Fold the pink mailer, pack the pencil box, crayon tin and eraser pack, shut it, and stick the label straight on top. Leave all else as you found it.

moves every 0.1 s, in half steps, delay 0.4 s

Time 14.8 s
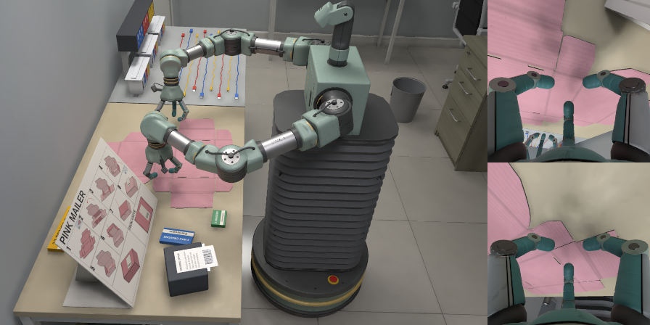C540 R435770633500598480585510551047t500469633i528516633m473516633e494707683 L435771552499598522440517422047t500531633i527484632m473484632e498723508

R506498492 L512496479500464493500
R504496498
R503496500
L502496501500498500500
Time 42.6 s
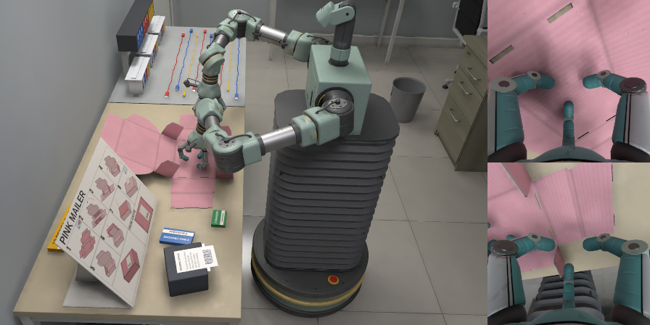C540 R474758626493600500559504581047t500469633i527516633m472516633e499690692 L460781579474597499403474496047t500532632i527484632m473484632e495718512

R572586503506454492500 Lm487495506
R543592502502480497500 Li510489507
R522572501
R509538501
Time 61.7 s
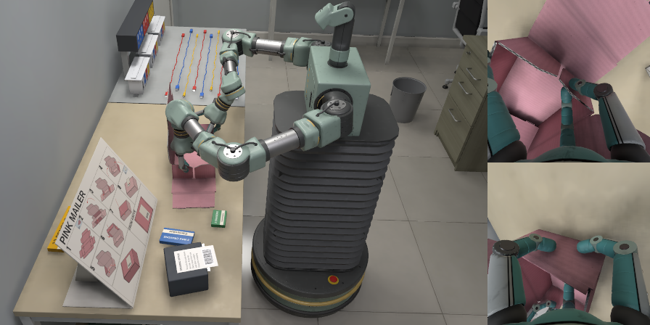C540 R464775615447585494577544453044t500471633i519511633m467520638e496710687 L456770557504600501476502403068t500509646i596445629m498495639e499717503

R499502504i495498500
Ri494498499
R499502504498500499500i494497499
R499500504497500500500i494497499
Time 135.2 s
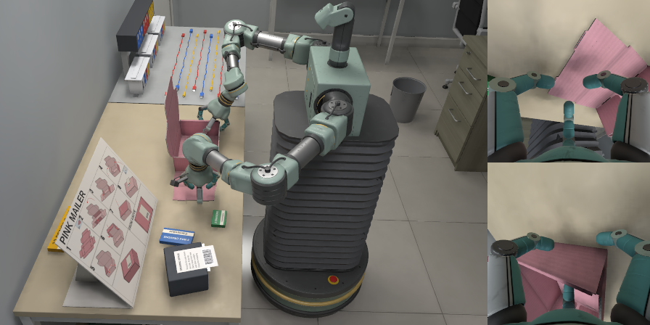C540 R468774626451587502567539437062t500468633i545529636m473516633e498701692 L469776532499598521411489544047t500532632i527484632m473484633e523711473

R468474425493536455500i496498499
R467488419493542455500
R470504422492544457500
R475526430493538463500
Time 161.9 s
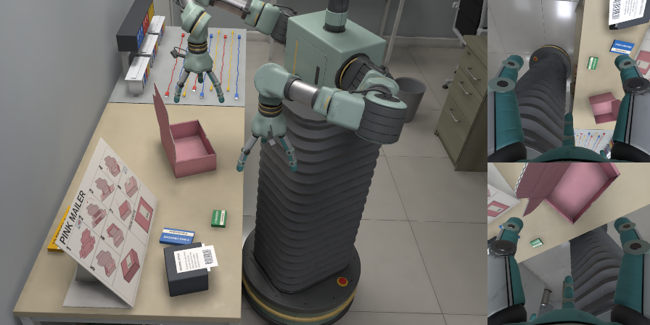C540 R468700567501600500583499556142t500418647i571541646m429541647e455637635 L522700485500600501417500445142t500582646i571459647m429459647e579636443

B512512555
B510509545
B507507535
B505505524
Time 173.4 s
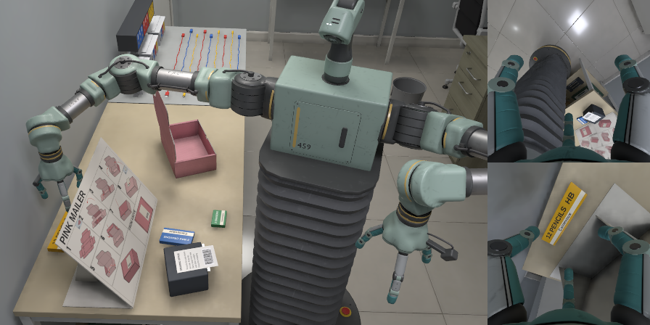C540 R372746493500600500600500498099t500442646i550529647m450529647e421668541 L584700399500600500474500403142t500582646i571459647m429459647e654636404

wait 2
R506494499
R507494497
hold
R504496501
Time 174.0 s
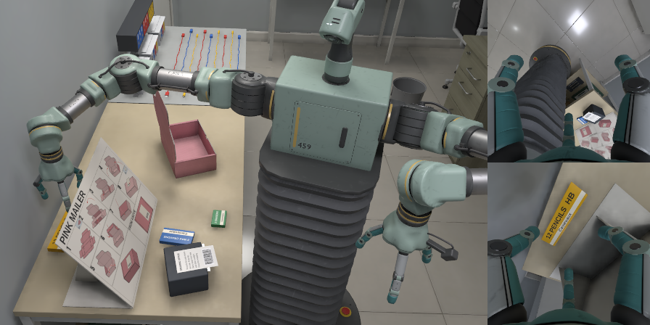C540 R372746493500600500600500498099t500442646i550529647m450529647e421668541 L584700399500600500474500403142t500582646i571459647m429459647e654636404

hold
hold
R500524500
R494552498500502500500
R491576496500504500500
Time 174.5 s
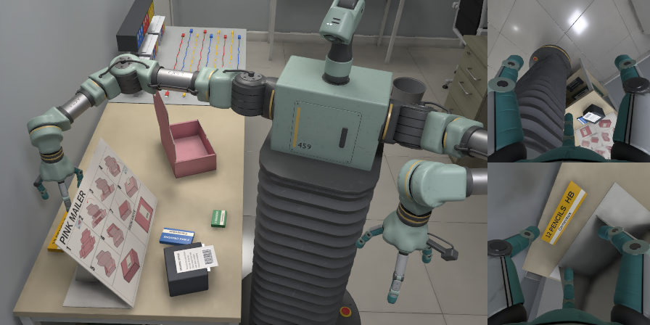C540 R373746493500600500600500498099t500442646i550529647m450529647e421668541 L584700399500600500474500403142t500582646i571459647m429459647e654636404

R488580496500506500500
R490578497499506502500
R491572499
R494552498499504502500
R498530499
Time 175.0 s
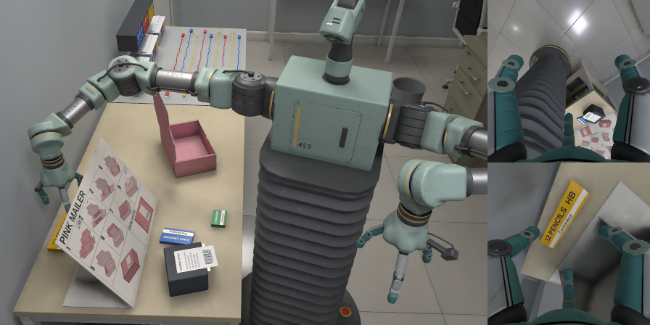C540 R372753492500600500600500497099t500442646i550529647m450529647e420668537 L584700399500600500474500403142t500582646i571459647m429459647e654636404

hold
hold
hold
hold
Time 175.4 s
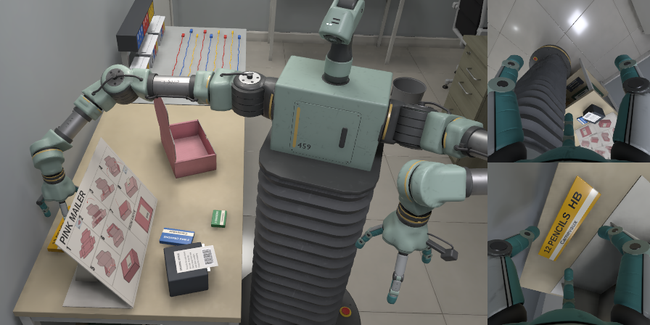C540 R370765492500600500600500495099t500442646i550529647m450529647e418671529 L584700399500600500474500403142t500582646i571459647m429459647e654636404

R501516506t500507500i496498500m504498500
R499534509
R499548509t500505500i496498500m504498500
R501550506t500501500i496497500m504498500
R503544502i496497500m504498500
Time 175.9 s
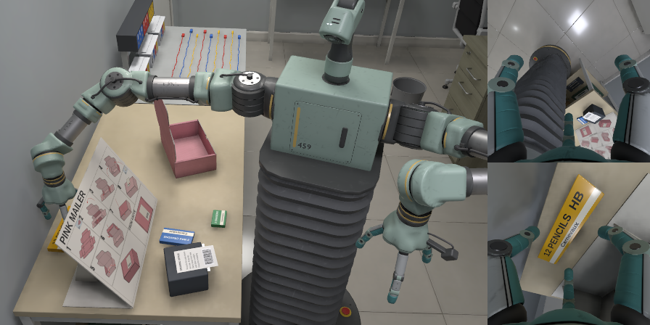C540 R369767491500600500600500494099t500442646i550529647m450529647e418671528 L584700399500600500474500403142t500582646i571459647m429459647e655636404

R503538502t500504500i496497500m504498500
R504524501i496498500m504497500
Rt500505500i496498500m504497500
R503500500t500505500i496498500m504497500
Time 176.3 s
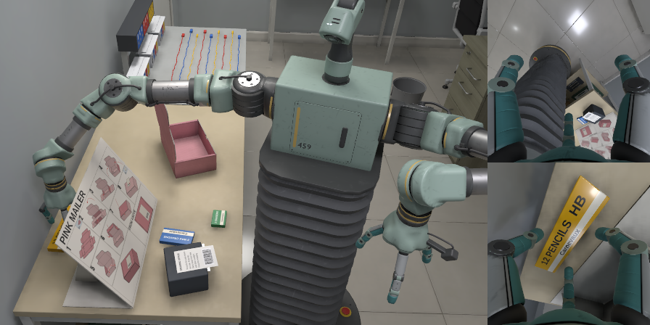C540 R369775492500600500600500494088t500448646i545526647m455526647e418675522 L584700399500600500474500403142t500582646i571459647m429459647e654636404

Rt500505500i495498500m504498500
Rt500505500m505498500
Rt500505500i495498500m505498500
Rt500505500i496498500m504497500
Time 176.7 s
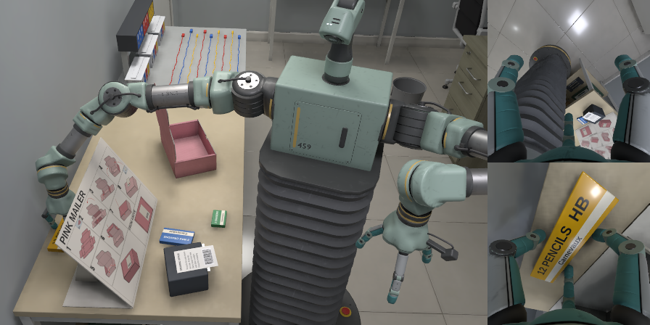C540 R369779493500600500600500494080t500453646i542524647m458524647e418677521 L584700399500600500474500403142t500582646i571459647m429459647e655636404

Rt500499500i496498500m504497500
Ri499500500m504497500
Rm501499500
Rt500506499i496497499m503498499
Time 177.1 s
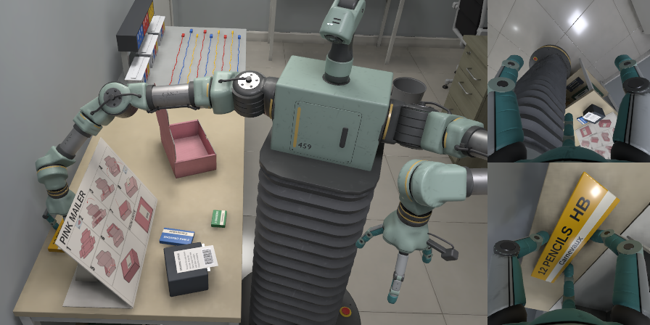C540 R369779492500600500600500494071t500459647i539523647m462522647e418677520 L584700399500600500474500403142t500582646i571459647m429459647e654636404

Rt500510499i491494499m509494498
Rt500512498i487492498m512492497
Rt500510498
Rt500512498m509492498
Rt500511498i493493498m507492498
Rm506491498
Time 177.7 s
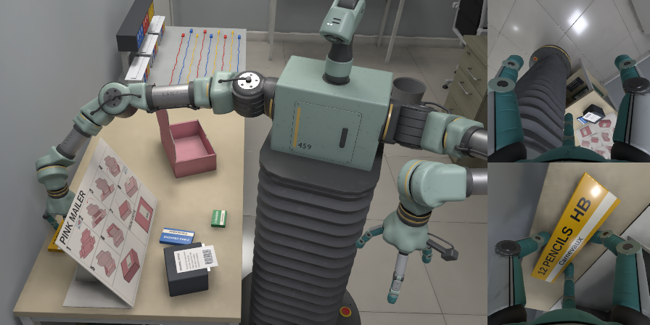C540 R369779492500600500600500494066t500460646i537522646m466521646e418677520 L584700399500600500474500403142t500582646i571459647m429459647e654636404

hold
R503488502i495492498m505491498
R503472502
R504436501
R507390500m505490498
R513352499500498500500
R517334500t500512497i497492499m504490498
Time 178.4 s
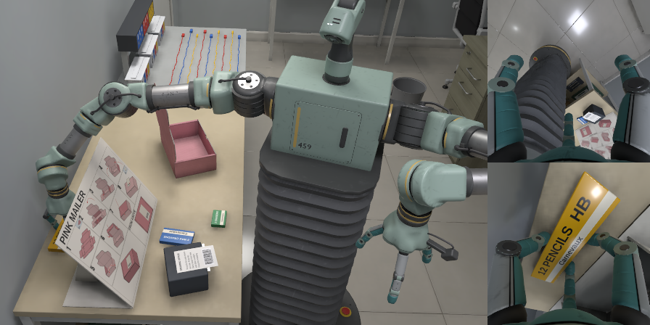C540 R369779492500600500600500494061t500460647i532521646m469520646e418677520 L584700399500600500474500403142t500582646i571459647m429459647e654636404

R519330501
R517330500
R514330501
R516330499
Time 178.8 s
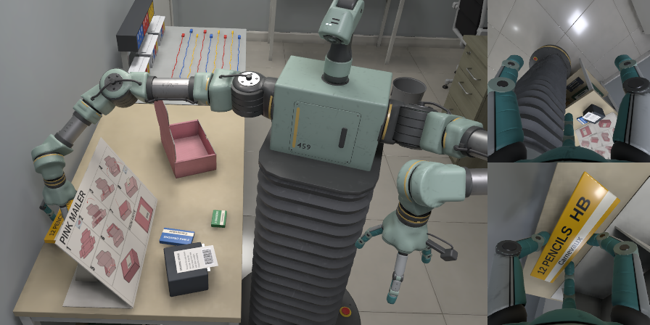C540 R370762492500600500600500494060t500459647i532520645m469519646e419669534 L584700399500600500474500403142t500582646i571459647m429459647e655636404

R514330501i498491499m504491498
R517328500
R532338494501494498500
R559354481501486498500
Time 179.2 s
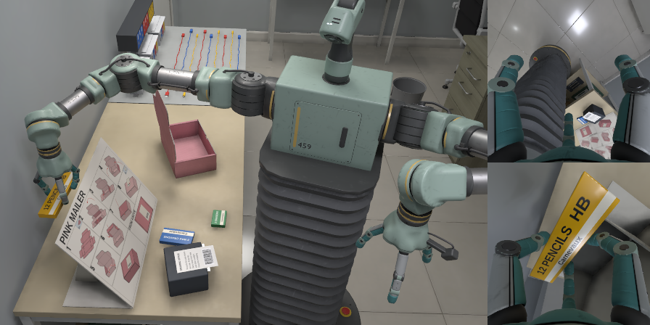C540 R372738492500600499600500495061t500459647i532520646m469519646e421667542 L584700399500600500474500403142t500582646i571459647m429459647e655636404

R593390464501476498500i498492499m503491499
R625434447500466500500
R646470438500458500500
R656490435501454498500
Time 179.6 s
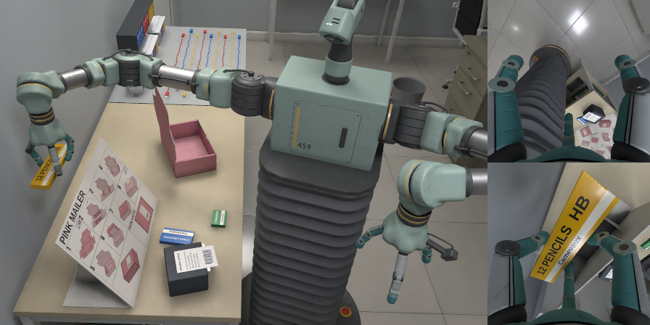C540 R374711492500600500600500495061t500458647i532519646m469519646e422665543 L584700399500600500474500403142t500582646i571459647m429459647e654636404

R657496434501454498500
R657500434501454498500
R658500432500454497500
R657500431500454497500
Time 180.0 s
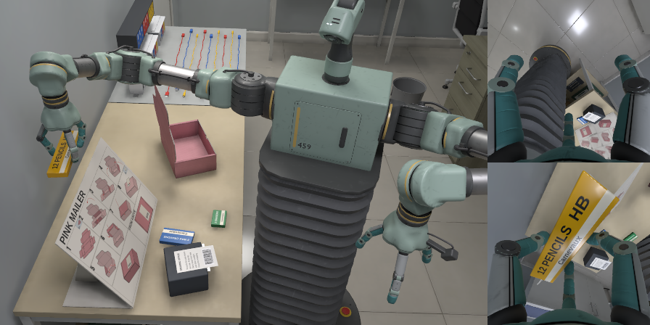C540 R391697485499600500599501511061t500458647i532519646m469519646e422663544 L584700399500600500474500403142t500582646i571459647m429459647e654636404

R657500426500454497500
R654500421500454497500i492495498m508494498e479480389 Le498500499
R652500417500456497500
R648500415501456498500
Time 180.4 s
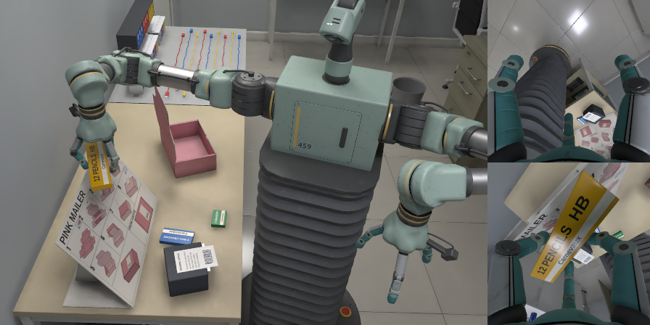C540 R416697474498600500593501536061t500458647i532519646m469519646e421663540 L584700399500600500474500403142t500582646i571459647m429459647e654636404

R646500411501456498500
R646504408501456498500
R643502406500458497500i496493498m506492497
R641504405500458497500
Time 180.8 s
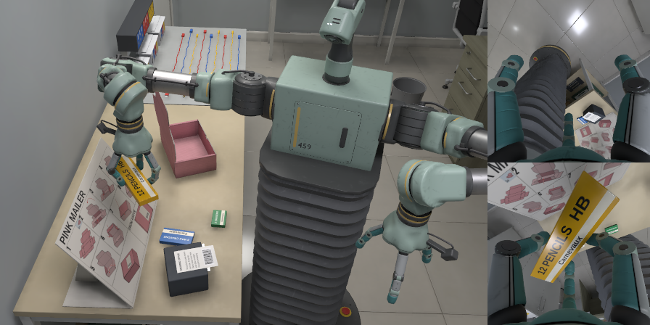C540 R440697461499600500581501558059t500459646i531520646m470520646e417661524 L584700399500600500474500403142t500582646i571459647m429459647e654636404

R641502405500458497500
R640502406500458497500t500512498i496492498m505491498
R637502407498458499500
R632502410498460499500
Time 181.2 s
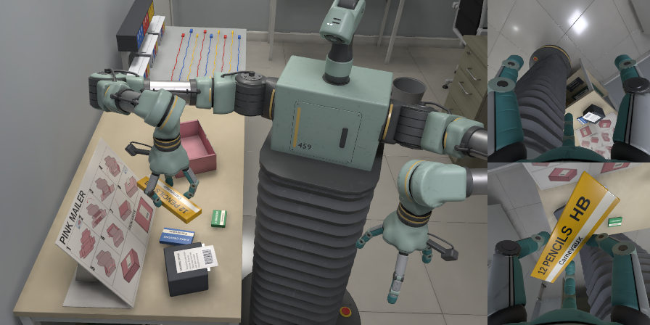C540 R464698446499600500565501576058t500459646i530520646m471520646e419658496 L584700399500600500474500403142t500582646i571459647m429459647e654636404

R607502427498468499500
R571500453500478500500
R535498479m504491498
hold
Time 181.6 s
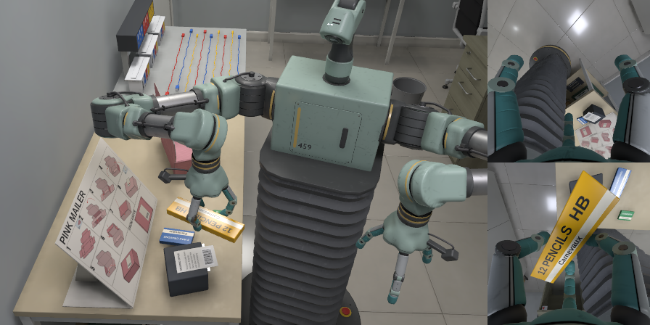C540 R489699428500600500542500591058t500459647i530519645m471519645e433656461 L584700399500600500474500403142t500582646i571459647m429459647e654636404

hold
R498498503498500499500i497493499m504492498
hold
hold
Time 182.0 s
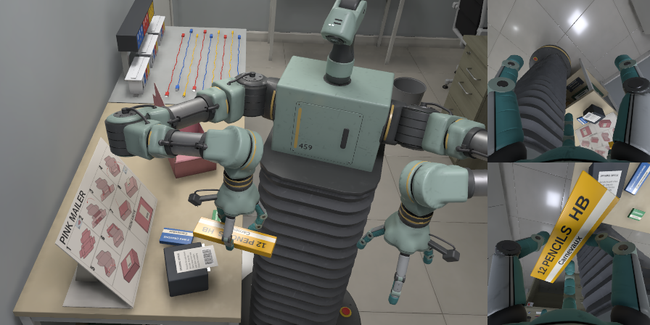C540 R501699420499600501531499595058t500459647i530519645m471519645e441655452 L585700399499600500474500403142t500582646i571459647m429459647e654636404

hold
hold
R499498504
R498498506i498492498m503491498
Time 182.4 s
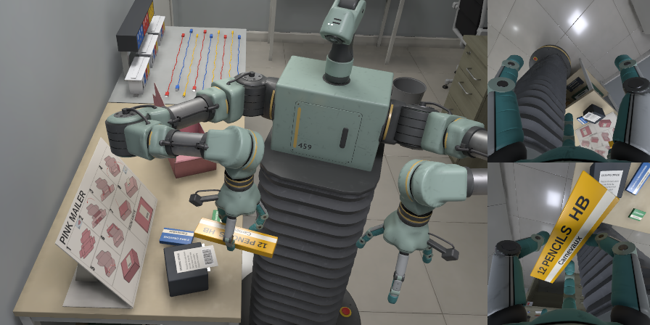C540 R501699420500600500530500595058t500459647i530519646m471519645e441655452 L584700399499600500474500403142t500582646i571459647m429459647e655636404

hold
hold
hold
hold
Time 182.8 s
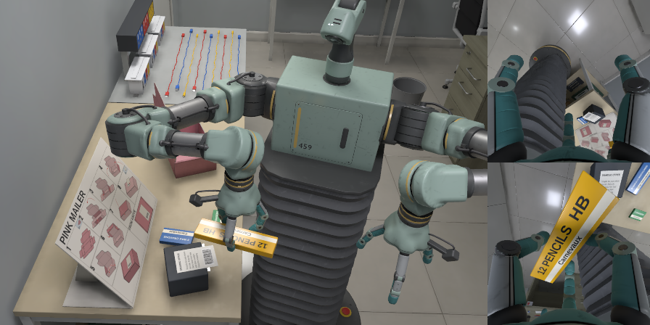C540 R501699420500600500530500595059t500458647i530519646m471519645e441655452 L584700399499600500474500403142t500582646i571459647m429459647e655636404

B494500495
B483499486
Rt500513497i499493500m502491499 B469499475
B458499465
B447499456
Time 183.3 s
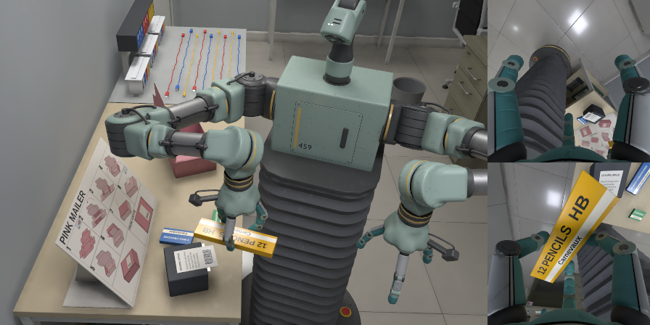C540 R501699420500600500530500595059t500458647i530519645m471519645e440655452 L584700399499600500474500403142t500582646i571459647m429459647e654636404

B439499449
B432500445
B430501442
B429500441
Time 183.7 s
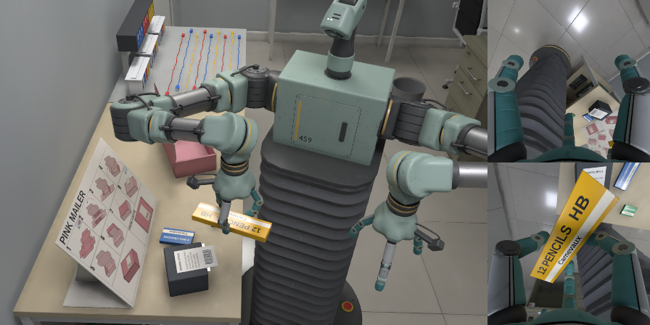C540 R498700436500600500537500593059t500458647i530519646m470519646e440655469 L580700409499600500467500406142t500582646i571459647m429459647e652636409

B431500442
B435500446
B442500452
B451499459
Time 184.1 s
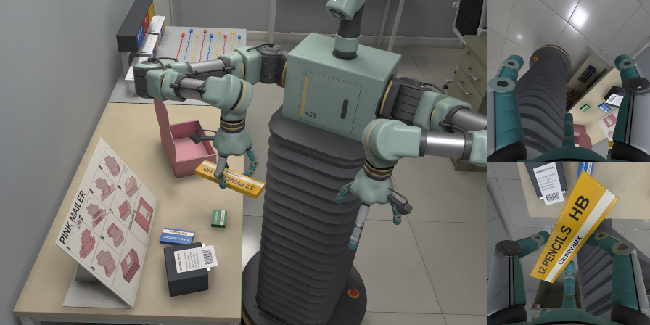C540 R497699473500600500551500586059t500458647i530519646m471519646e445655512 L574700434500600500453500412142t500582646i571459647m429459647e645636421

B462499468
B475499478
B488500489
B496497492
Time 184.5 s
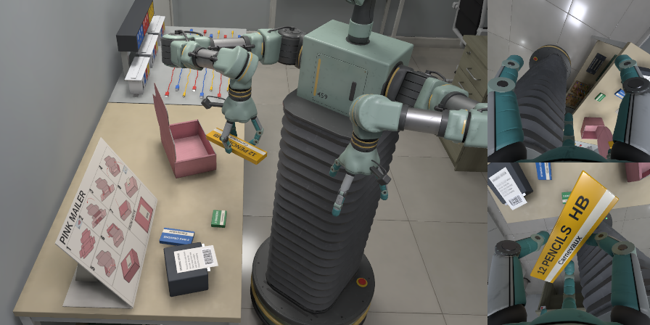C540 R502699510500600500564500577059t500458647i530519646m470519646e458655562 L572700459500600500440500420142t500582646i571459647m429459647e638636437

B498491485
B496481471
B493473456
B490465444
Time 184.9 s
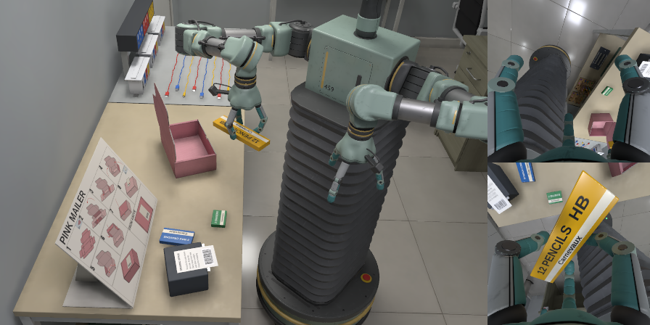C540 R504699519500600500567500574059t500458647i530519646m470519646e463655573 L572700465500600500436500423142t500582646i571459647m429459647e637636440

B487460433
B485455426
B484452420
B484450418
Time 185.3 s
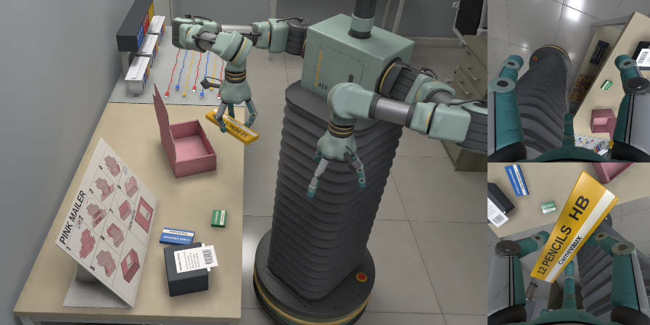C540 R496700532500600501573500568059t500458647i530519646m470519646e459655588 L558701472499600501430500429142t500582646i571459647m429459647e624636443

B484451418
B485453421
B486456426
B488460433
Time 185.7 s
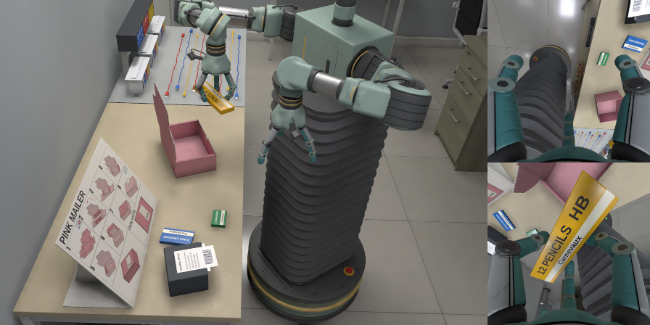C540 R481699572500600500586500551059t500458647i530519646m470519646e457655630 L530700501500600500417500445142t500582646i571459647m429459647e591636456

B489465443
B492473455
B495481469
B498490483
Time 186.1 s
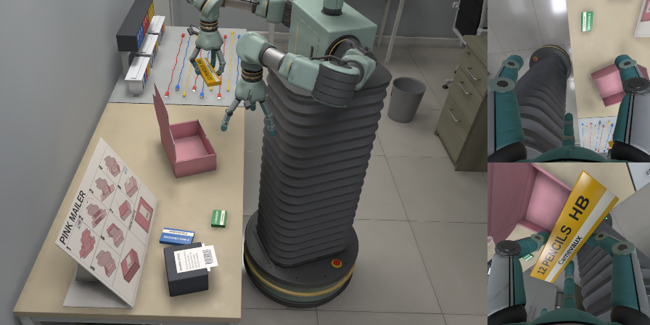C540 R474700614500600500595500532059t500458647i530519646m470519646e464655676 L507700534500600500407500464142t500582646i571459647m429459647e557636477

hold
hold
hold
hold
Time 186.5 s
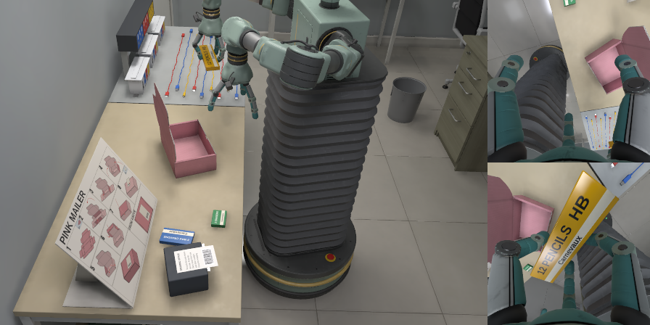C540 R475699637500600499598500521059t500458647i530519646m470519646e473655703 L498700554500600500403500475142t500582646i571459647m429459647e539636494

hold
hold
hold
hold
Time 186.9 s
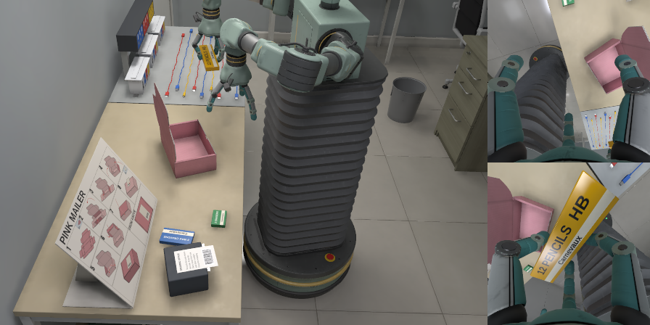C540 R475699636500600500598500520059t500458647i530519646m470519646e474655705 L498700553500600501403500475142t500582646i571459647m429459647e537636495

hold
R503498500
R503506500e500508500 L502506501e496510502
R503518502e500522500 L503518502e496522502
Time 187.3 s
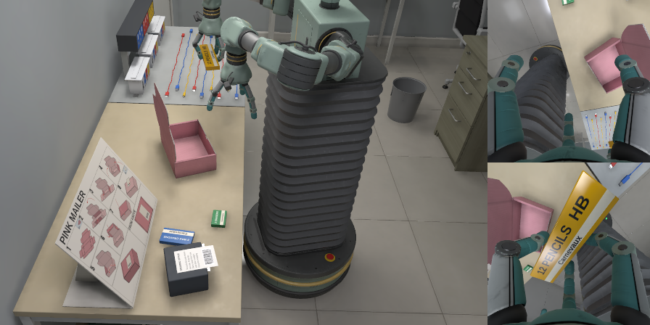C540 R475699637500600500598500520059t500458647i530519646m470519646e474655705 L498700554500600500403500475142t500582646i571459647m429459647e537636495

R503536502e500538500 L503536502e496540502
R503550502e500554500 L503550502e496552502
R502564501i499492499e498564499 L502564501e494564501
R502564501e498566499 L502566501e494564501
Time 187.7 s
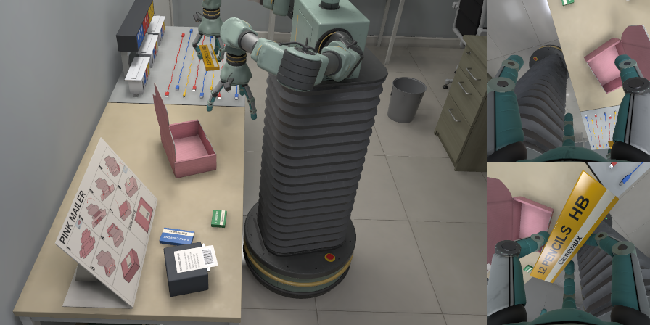C540 R475700636500600500598500520059t500458647i530519646m470519646e474655705 L498701553500600501403500475142t500582646i571459647m429459647e537636495

R502560501e500562500 L502560501e494562501
R502552501e500556500 L503554502e497558500
R503550502e500556500 L503550502e497556500
R503548502e500552500 L504548501e499554502
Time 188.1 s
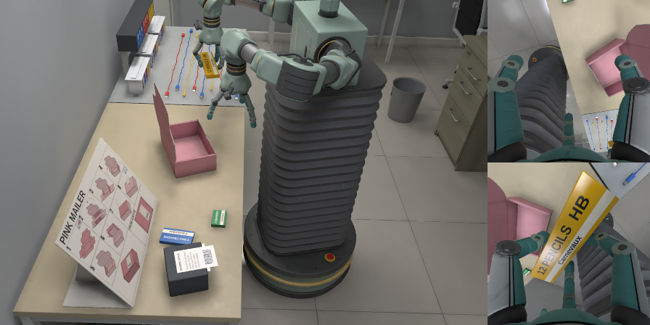C540 R475709637500600500598500520059t500458647i531519646m471519646e474663705 L498710553500600501403500475142t500582646i571459647m429459647e537644495

R502550501e498554499 L502550501e499554502
R502552501e498556499 L502552501e497558500
R502552501e500556497 L502552501e496556502
R502552501e498554499 L502552501e496556502
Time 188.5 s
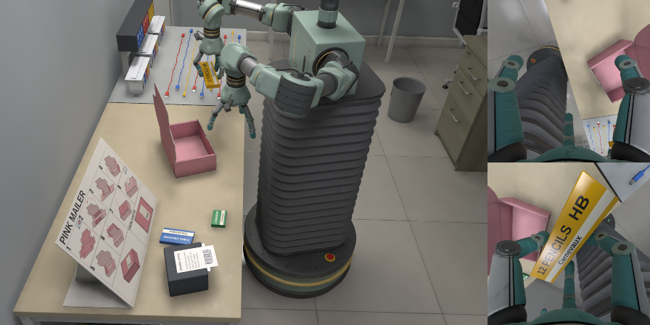C540 R475719637500600500598500520059t500458647i531519646m471519646e474673705 L498720554500600501403500475142t500582646i571459647m429459647e537654495

R502550501e498554499 L502550501e497554500
R502546501e498550499 L503548502e497552500
R502538501e500546497 L503540502e499546502
R503526500e500534497 L503526502e500536503
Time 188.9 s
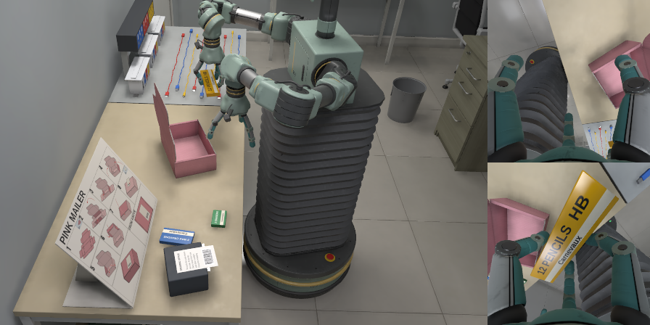C540 R475728637500600500598500520059t500458647i531519646m471519646e474682705 L498728553500600501403500475142t500582646i571459647m429459647e537663495

L502512501
hold
R503498502
hold
